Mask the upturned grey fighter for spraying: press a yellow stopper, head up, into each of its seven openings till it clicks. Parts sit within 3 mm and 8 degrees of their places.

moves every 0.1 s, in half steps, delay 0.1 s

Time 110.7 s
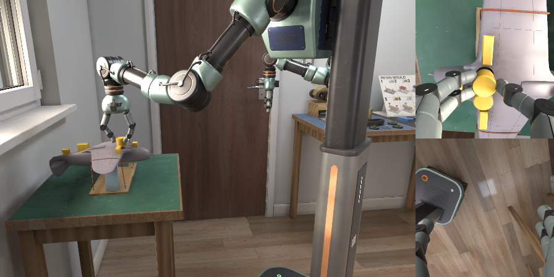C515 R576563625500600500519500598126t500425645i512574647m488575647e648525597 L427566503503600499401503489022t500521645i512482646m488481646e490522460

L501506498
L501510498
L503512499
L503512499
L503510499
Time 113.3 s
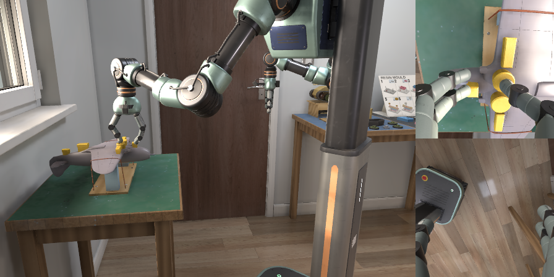C515 R577563625499600500519500598126t500425645i512574647m488575647e647525597 L434567503496600500401496489036t500528644i512474647m488475647e496525455

Lt500499502
hold
L504534493t500498503
L501510496
L498482499501498488500t500505503i500494500m500494500
L504462491502496494500t500515502i500485500m500485500
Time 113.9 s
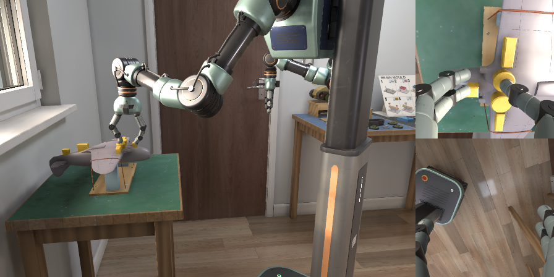C515 R577563625500600500519500598126t500425645i512574647m488575647e647526597 L434567503496600500401496489037t500528646i512474647m488474647e496526455

L517442482504494501500t500524500i500478500m500478500
L539432473505494503500t500526499i500473500m500473500
L557426473505496503500t500526498i500472500m500472500
L569432476t500526498i500472499m500472499
L575440481t500519499i500480499m500480499
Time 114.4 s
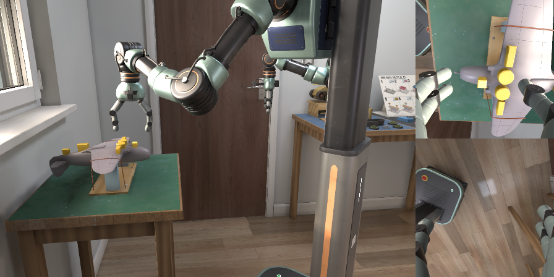C515 R576563625500600500519500598126t500425645i512574647m488575647e648525597 L440553499495600503401496485094t500556647i512446648m488446647e494519442

L580450484499504494500m500489499
L583456483496506492500
L570468484496506492500
L554478488496504495500
L529488493
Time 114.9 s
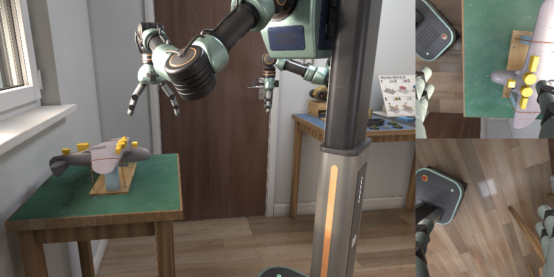C515 R576563625500600500519500598126t500425645i512574647m488575647e647526597 L458542495498600501401498488126t500575646i512426647m488426646e493507426

hold
hold
hold
hold
hold
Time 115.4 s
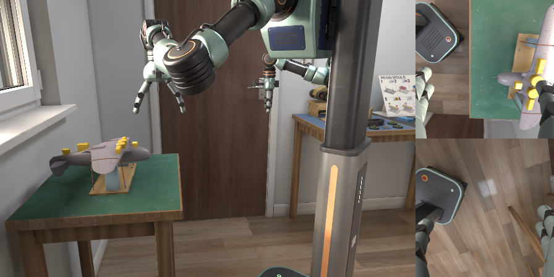C515 R576563625500600500519500598126t500425645i512574647m488575647e647526597 L463540494500600500401500489126t500575646i512426647m488426646e493505424

hold
hold
hold
hold
hold
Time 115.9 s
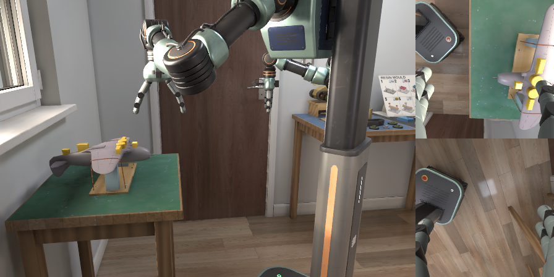C515 R576563625500600500519500598126t500425645i512574647m488575647e647525597 L463540494500600500401500489126t500575646i512426647m488426646e493505424

hold
hold
hold
hold
hold
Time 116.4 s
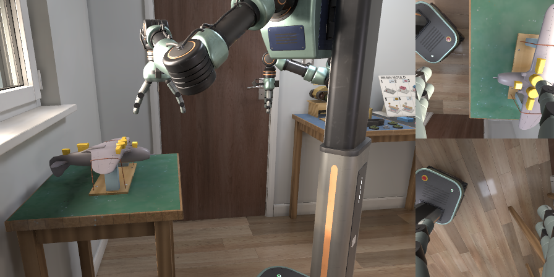C515 R576563625500600500519500598126t500425645i512574647m488575647e647525597 L463540494500600500401500489126t500575646i512426647m488426646e493505424

done
